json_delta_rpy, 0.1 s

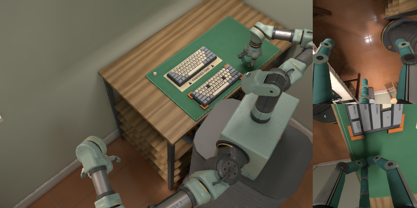R 228 -531 54, 0 0 -100, 58 -81 0, 7, tips 0 -5 145, 14 7 146, -13 6 146. L 402 432 246, 0 0 -100, 0 -100 0, 142, tips 0 82 147, 71 -41 147, -71 -41 147. Base. Camera -24 633 1386, 33 -43 -84, -82 -57 -4

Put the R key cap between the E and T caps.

{"right": {"position": {"x": 6.8, "y": 13.1, "z": 1.3}, "rotation": {"roll": 0.0, "pitch": 0.0, "yaw": -7.5}, "grip": 0.00}}
